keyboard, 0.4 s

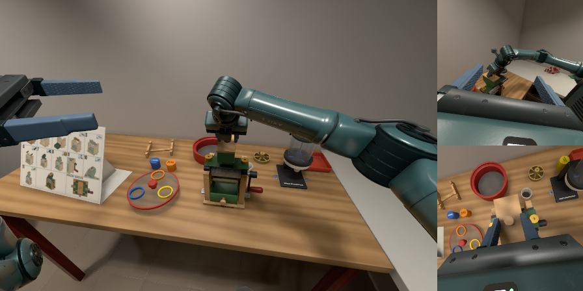R 29 281 465, 7 83 55, 99 0 -13, 42. L -190 82 239, 90 7 44, 43 12 -90, 110. Base. Camera 1435, 0 56 83, 100 0 0

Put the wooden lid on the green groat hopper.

R> d1 r52 s10
